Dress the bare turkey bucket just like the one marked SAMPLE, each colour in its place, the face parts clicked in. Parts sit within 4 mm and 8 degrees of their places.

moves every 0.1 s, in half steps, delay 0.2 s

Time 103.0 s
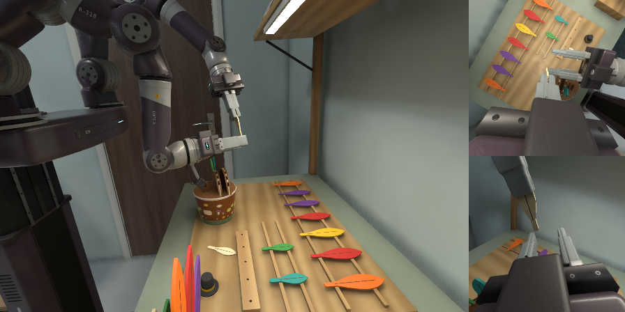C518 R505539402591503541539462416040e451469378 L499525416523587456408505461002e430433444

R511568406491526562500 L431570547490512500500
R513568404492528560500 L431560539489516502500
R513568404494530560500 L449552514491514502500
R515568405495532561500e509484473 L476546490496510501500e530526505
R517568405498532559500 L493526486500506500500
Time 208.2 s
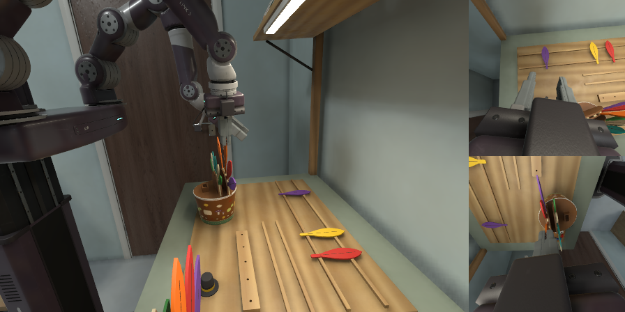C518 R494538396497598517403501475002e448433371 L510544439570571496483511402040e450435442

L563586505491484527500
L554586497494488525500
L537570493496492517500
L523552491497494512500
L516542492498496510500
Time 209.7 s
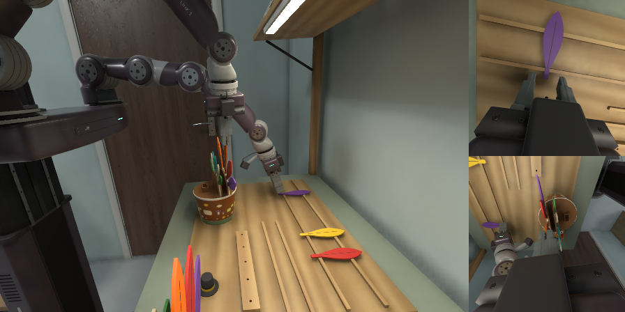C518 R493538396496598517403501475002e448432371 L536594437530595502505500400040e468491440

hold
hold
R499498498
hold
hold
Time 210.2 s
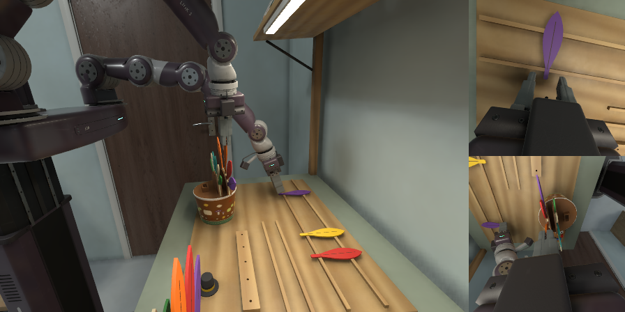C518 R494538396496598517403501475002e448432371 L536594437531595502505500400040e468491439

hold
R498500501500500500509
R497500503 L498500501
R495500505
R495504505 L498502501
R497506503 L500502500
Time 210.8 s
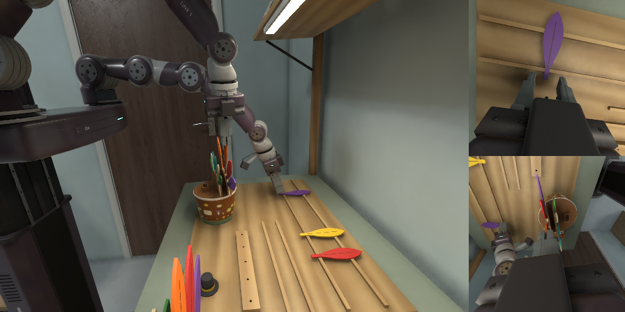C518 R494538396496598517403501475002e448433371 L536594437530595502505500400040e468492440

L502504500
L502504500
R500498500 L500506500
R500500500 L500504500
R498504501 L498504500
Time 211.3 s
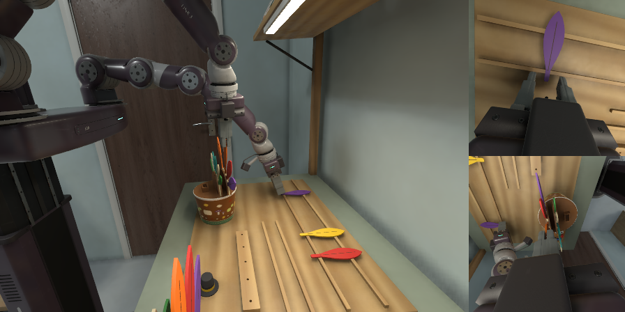C518 R493539397496598517403501475003e448433372 L537596437530595502505500400040e467494440

R498506501 L500506500
R495508503 L500504500
R495508503 L500504500
R495508503 L500504500
R498508501 L498506500
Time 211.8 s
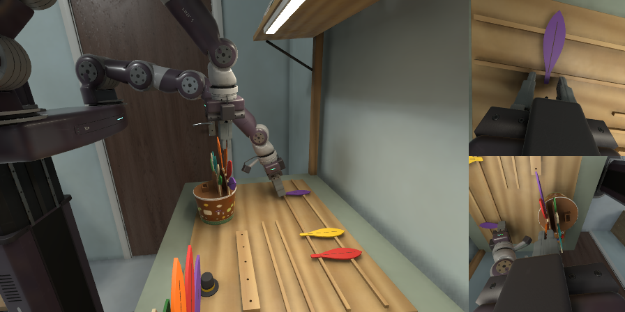C518 R493541398496598517403501475003e449434372 L538598437530595502505500400040e467497440

R498508501 L500504500
R498506501 L500504500
R498504501
R498502501 L498500500
hold
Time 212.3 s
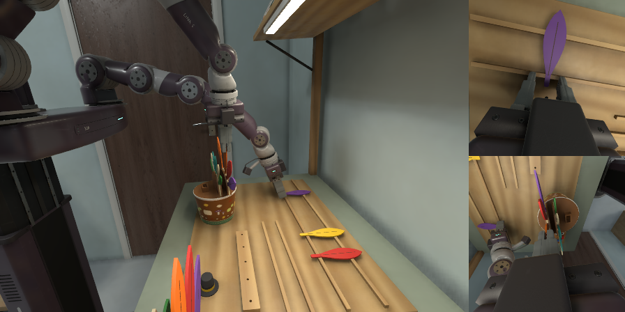C518 R493543399496598517403500475003e450436373 L538599437531595502505500400040e466501440

hold
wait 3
L496496499
L494496499
hold
hold
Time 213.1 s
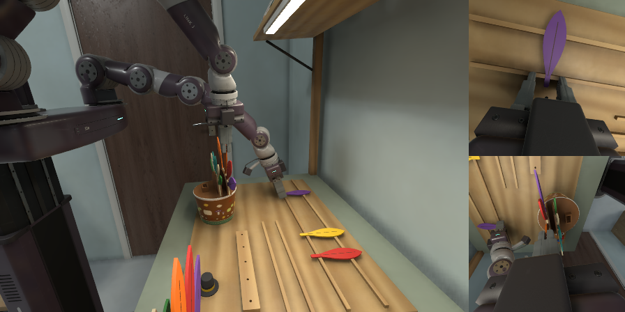C518 R493544399496598517403501475003e450436373 L538600437531595502505500400040e466502440

hold
R498498500498500500510 L498496500500500498460
R498498500498500500507
hold
hold
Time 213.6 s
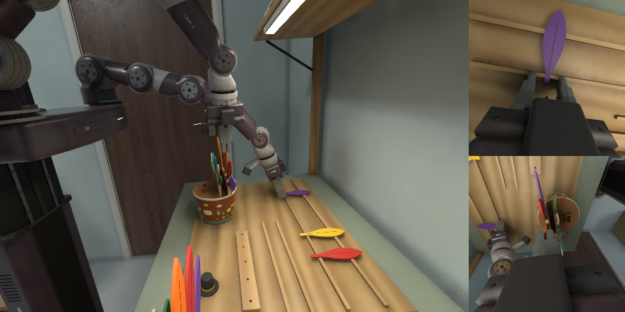C518 R493544399496599516403500475013e450436373 L538600437531595502505500400040e466501440

hold
hold
R499488498 L498490501
R499466494 L498472501
R500450490503490497515 L496450491497500497500
R502450484508468492500 L497430470494500490500
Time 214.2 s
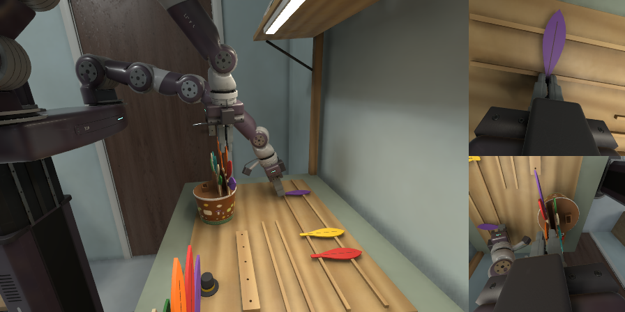C518 R493543399496599516403500475009e450436373 L538599437531595502505500400008e466500440

R504458476511452488500 L495420453492502484500
R510468469513444482500 L495414445492504484500
R512478466511440480500 L493414443493504486500
R515484465512440478500 L493416443493504486500
R515486463510440476500 L491416442493504486500
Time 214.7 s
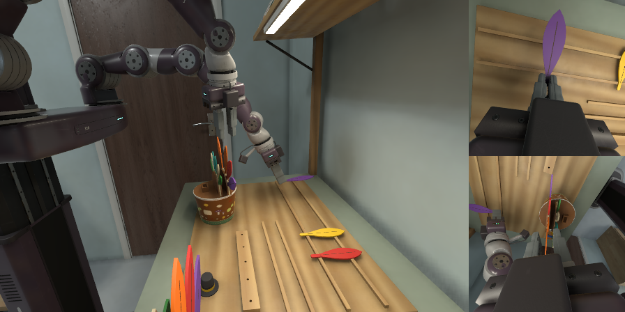C518 R495532394500597522416512447024e445429367 L538581429541591496503494400008e468477436

R515488463509442473500 L488416441491504485500
R515490463509442473500 L484416440491504485500
R515492463507442471500 L481414442492504484500
R515492463505444470500 L477416443490502483500
R515492463504444468500 L473416444488502481500
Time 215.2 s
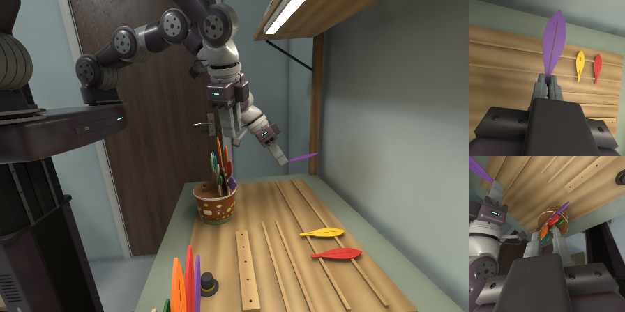C518 R500528383506594532461532414024e444427359 L536559414553584488499487401008e462457430

R515492465502444466500e502502474 L466418446485502478500
R514492466500444465500e504502476 L458422451481502475500
R513494470500446465500 L446430452478502472500
R512494474498446465500 L433448453473502469500
R509494480497452468500 L425472455469502468500
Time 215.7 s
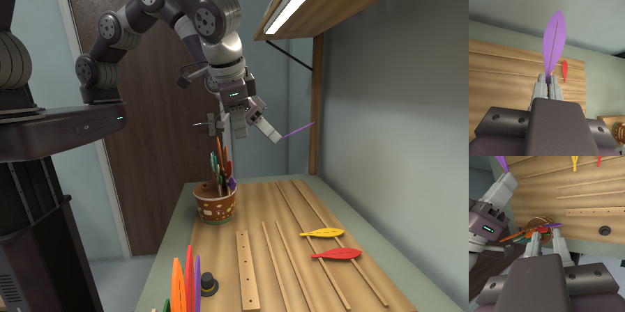C518 R504527373514590541519538409024e444428351 L528538400568570478494476403008e452439425

R503496488498462475500 L421500454466504469500
R501498496498476483500 L423522452468508472500
R500498500498488491500 L428538449469512474500
L435546445471514476500
L442550441472514479500
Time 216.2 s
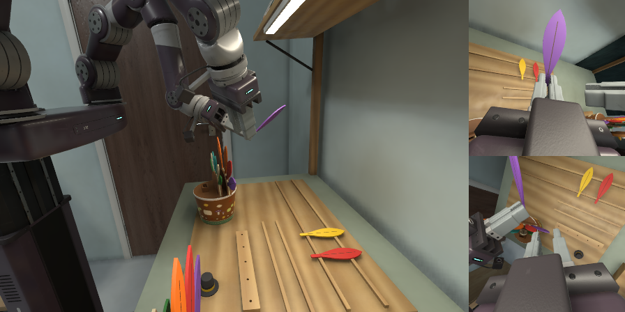C518 R506526368519587546560527424024e444430347 L509533388582542461482454413008e447441417

Re502502500 L445552437473516483500e513612439
L453552433473516483500
L461544439475514486500
L472532454478512488500
L482518473483508492500
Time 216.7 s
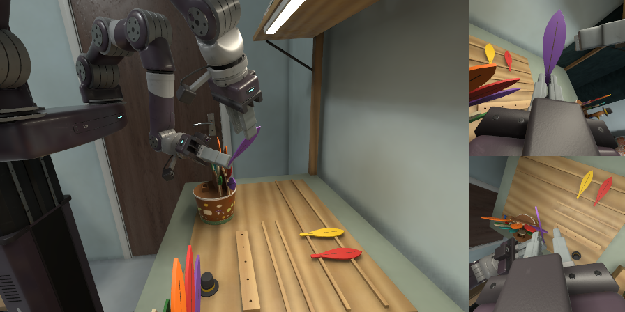C518 R506526368519587546561526425024e443430347 L495545371581515444463439430008e450468402

L490508489
hold
R498498501
hold
hold
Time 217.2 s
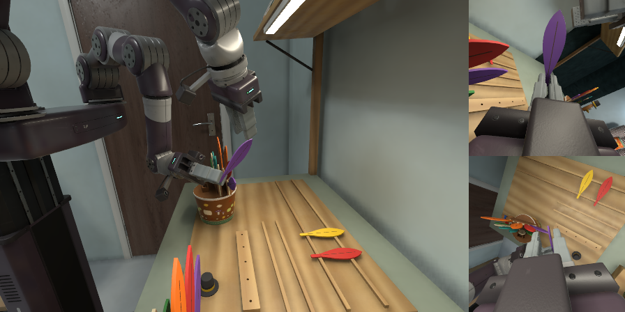C518 R506526368519587546561526425024e443430347 L491550365578504438456434440008e448480398

hold
R497498503 L500500502
hold
R497498503
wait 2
R499506506
R500516508
R503528511502502500500
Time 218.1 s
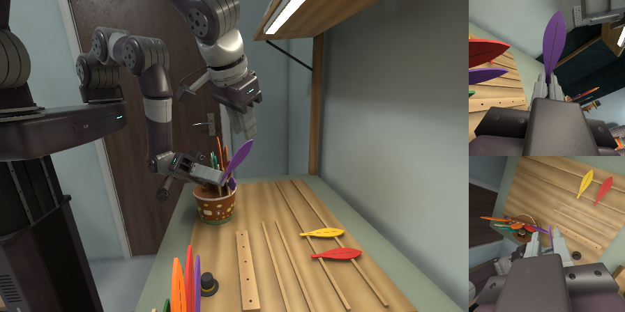C518 R506526368519587546561526425024e443430347 L491550365578504438456434440008e448480398

R507532514
R505528514
R503520511500500498500
R501510506
R499502504500500500476
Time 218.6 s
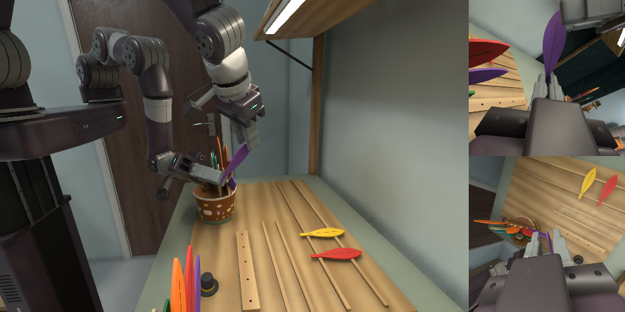C518 R508533371519586546561527425024e447434348 L491551364578504438456434440008e448480398

hold
hold
hold
L500498502498502500516
hold
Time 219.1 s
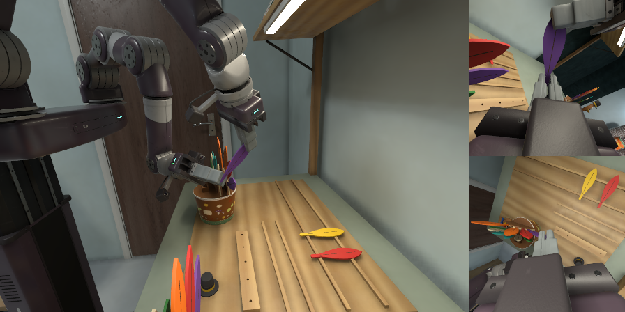C518 R508535372519586547561527425002e448436348 L491550365579504438456434440008e448480398

L498498501500500500500
hold
R499498504 L495498505
R509490515499496498500 L484496517504500501500
R521484532495488497500 L471492534509498504500
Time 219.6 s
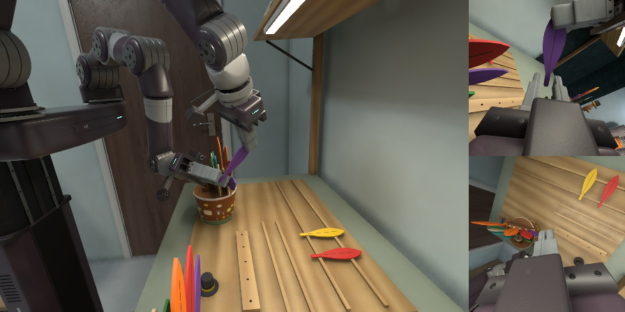C518 R508535372519586547561527425002e448436348 L491550364578503438455434440024e448480398

R526492562488478497500 L470478563518494509500
R525504591486470497500 L472466588526490512500
R515512607487466495500 L476456599529486515500
R504516612489464493500 L475454601529484517500
R491518611491464494500 L471452600527484517500
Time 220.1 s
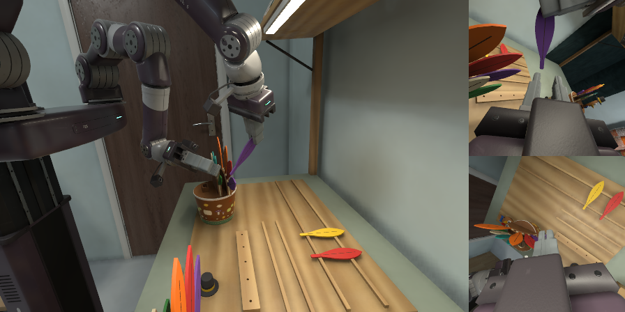C518 R514534384514589543572521434002e452438356 L485547377580516442462439430024e449470403

R484518609491466494500 L468452597526486519500
R474520607491466494500 L467452595526486521500e469394569
R466520605491464494500 L464452598528484521500e445386575
R458520603491464494500 L457452599529484526500e418378583
R451520599491464494500 L453454598528484529500e397378584
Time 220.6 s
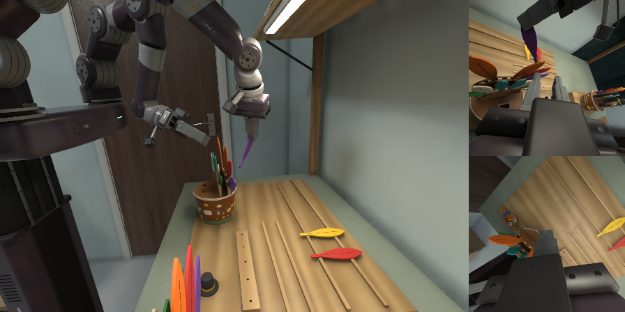C518 R513539413505593537590512459002e455446374 L478534403581543460481454413024e446443418

R442524595491464494500 L449460599528486536500e372384584
R435524589491464494500 L447468600529486542500e351402579
R429526581491462494500 L448478603527484550500e361428563
R421530571491462494500 L450490605526484556500e403454544
R416536556491462494500 L464508604520484561500e472478530
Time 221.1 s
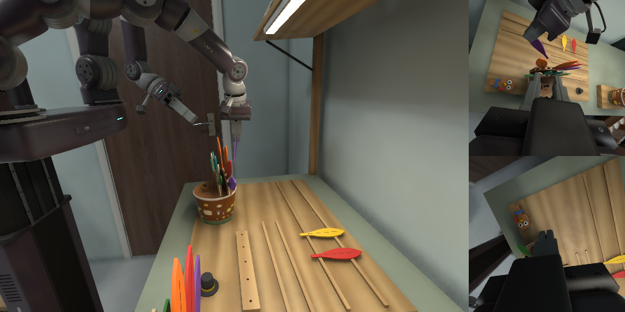C518 R500546439499596528599504490002e451453391 L466524429568571484502476403024e418414440

R417540537491462494500 L480526606514484561500
R445538505491472496500 L499540605508484560500
R476530480495486497500 L516548603499488553500
R493516478498494500500 L528552595495490546500
L530554581496494542500
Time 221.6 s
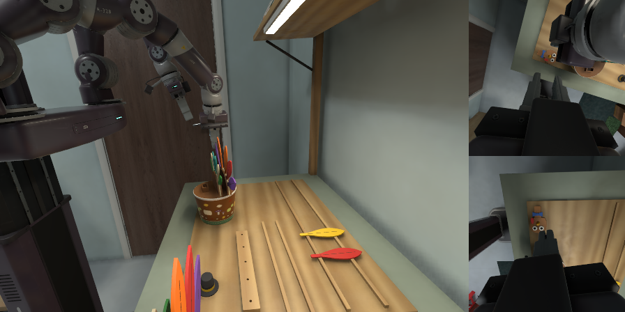C518 R480555452497598518597499523002e443457403 L458528456523597503522498402024e415409450

L525540560496500534500
L516524537493504527500
L508510516496502516500
hold
hold
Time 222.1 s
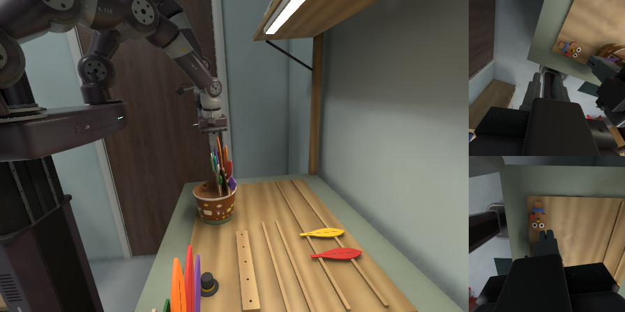C518 R480558450496598517597499525002e443456402 L465540475488599496525499403024e437423464

hold
hold
hold
R500500498
R499500496 L499498496
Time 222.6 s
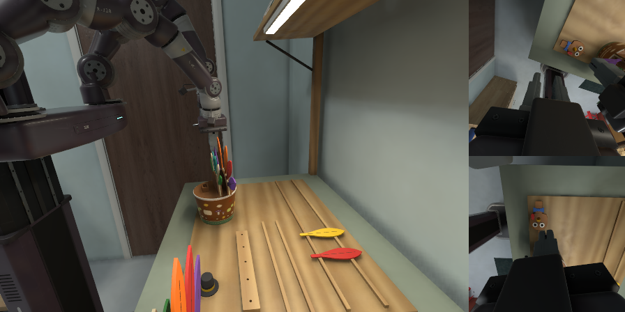C518 R479558449496598517597499525002e443456402 L466540476486599496525500403024e439425465

R499498496
hold
hold
hold
R497498495500500500509
R498498491
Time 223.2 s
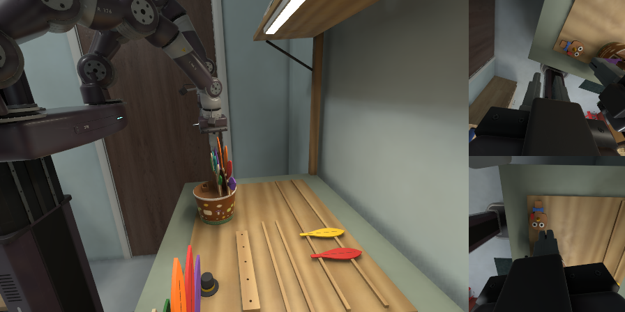C518 R480558449496598517597499525002e443457402 L466540475486599496525500403024e439425464

R500500490499500498500
R500502490
R500502492
R501500494
hold
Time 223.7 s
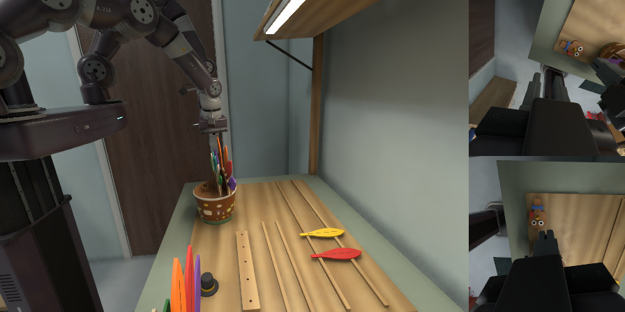C518 R480558448497599516597499525003e443456402 L466540475486599496525500403024e439425464

R502498499
R501498496
R501500494
R500502490
R498504489
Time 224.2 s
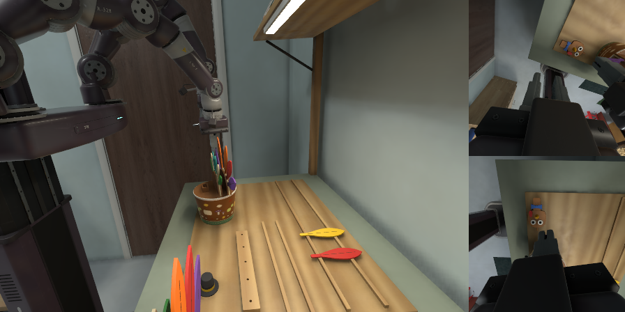C518 R481559447497599516597499525003e444457401 L466540476486599496525500403024e439425464

R498504489
R498502489
R501502488
R500502490
R500502492
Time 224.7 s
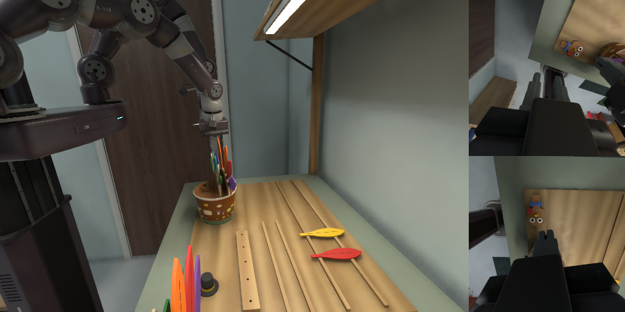C518 R481560445497599516597498525003e444457400 L466540475486599496525500403024e439425464

R500502492
hold
hold
R497500495500500500510
R497500495500500500506
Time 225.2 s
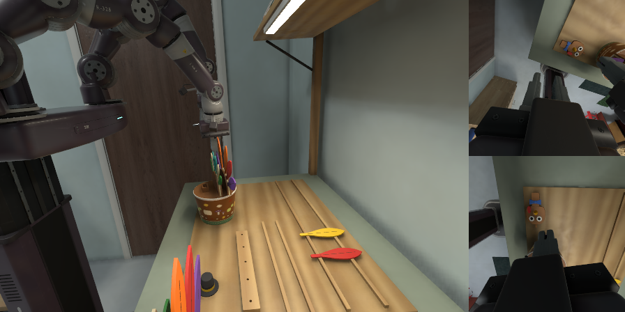C518 R482561444497599517597498525003e445457400 L466540476486599496525500403024e439425464

hold
hold
R498494500
R499474496
R505454489500502500533
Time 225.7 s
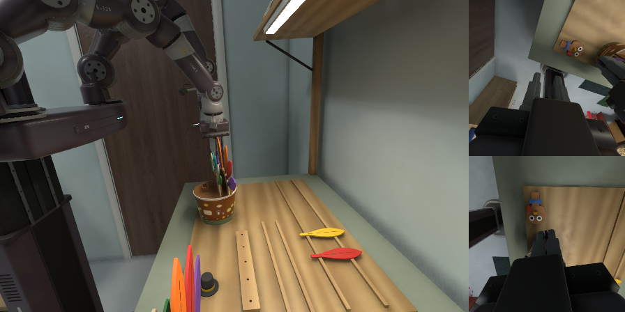C518 R482561443497599516597499525007e445457400 L466540475486599496525500403024e439425464

R534454479500518500500
R567470471502538499500
R591488463502550499500
R597502456500554498500
R590512442501558496500
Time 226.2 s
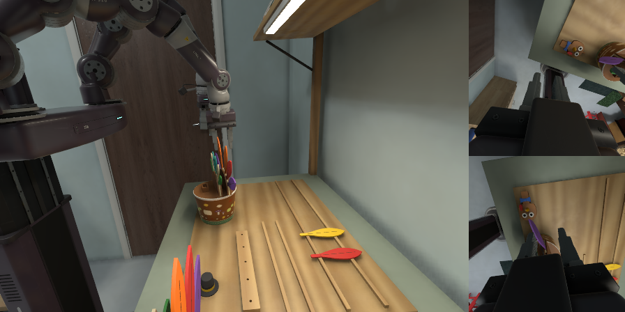C518 R492552439501598518600498507040e447452396 L466540475486599496525500403024e439425464

R576518426503562495500
R553522410505562495500
R537526400503560495500
R528532396503556495500
R525536397503550497500
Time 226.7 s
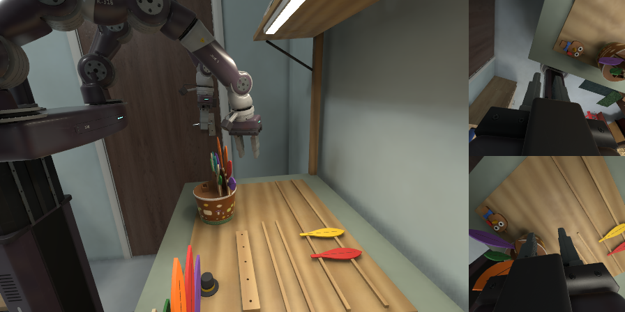C518 R512557420512598517588497454040e456457387 L466540476486599496525500403024e439425464

R525540399503548497500
R529540400503546497500
R529544400503544497500
R532544403501542496500
R537546406501540496500
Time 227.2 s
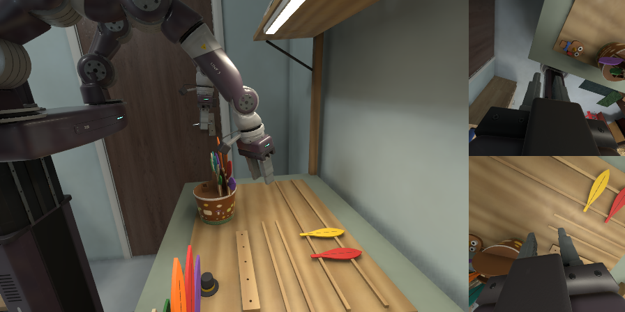C518 R520567393522597513559497419040e460460374 L466540475486599496525500403024e439425465

R541546407501538496500
R545548410501536496500
R548550413503536497500
R551552418503534495500
R549552426501532494500
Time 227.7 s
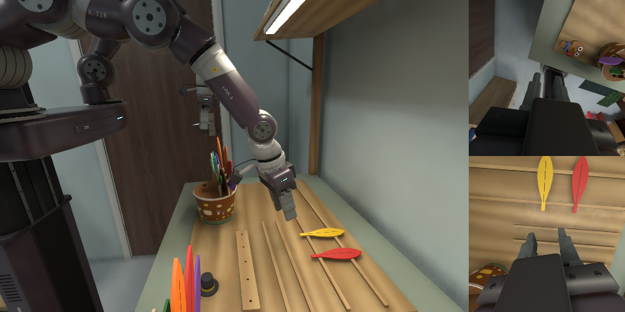C518 R531580369527596506527499404040e467472362 L466540475486599496525500403024e439425465

R539548450501524496500
R525540475501514496500
R513522491499508496500
R502506499
hold
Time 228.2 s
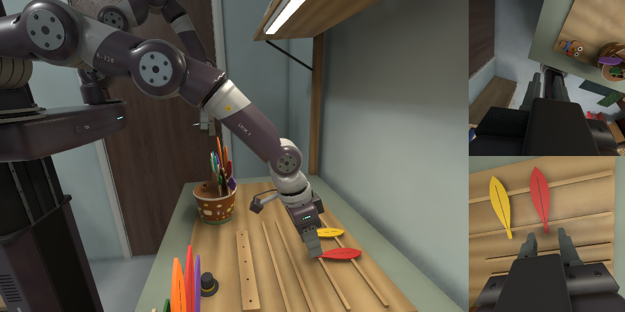C518 R541593355530595502505500400040e470492354 L466540475486599496525500403024e439425465

hold
hold
hold
R504510501
R508518502
R506518501
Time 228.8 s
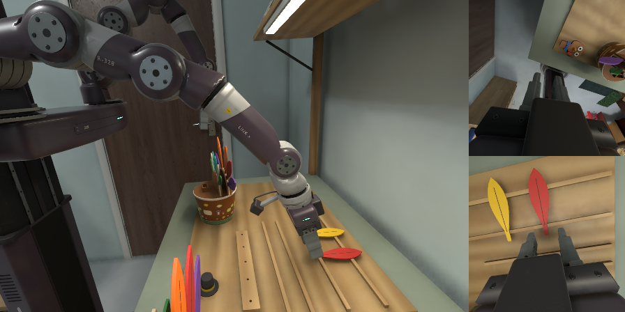C518 R541593355531595501504500400040e470494354 L466540475486599496525500403024e439425465

R504512501
R500510500
R500506498
R500506498
R502504500
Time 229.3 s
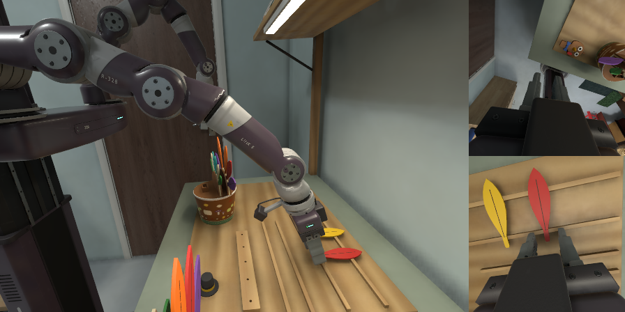C518 R543598355531595501504500400040e469502354 L466540475486599496525500403024e439425465

R498504500
hold
hold
hold
hold
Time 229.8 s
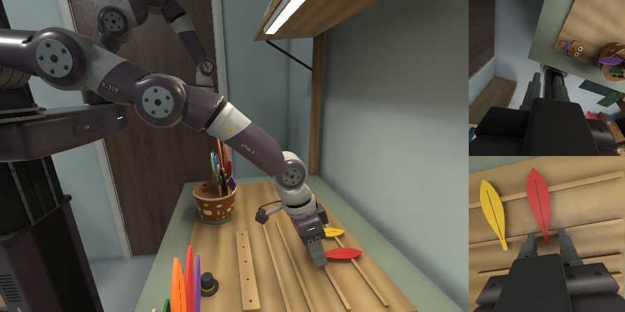C518 R544599355531595501504500400040e468505354 L466540475486599496525500403024e439425465

hold
R496496501
hold
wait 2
R496498499502500500460
hold
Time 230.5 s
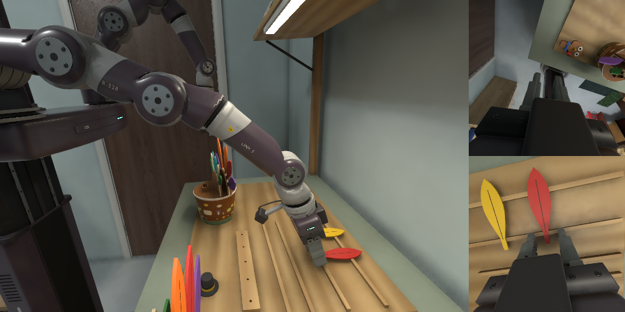C518 R544599355531595501504500400040e468504354 L466540475486599496525500403024e439425465

R496498499500500500500
hold
R498484500 L498498500500494500500
R498462501499498498500 L497496497499482498500
R486438513498492491500 L498492493497466495500
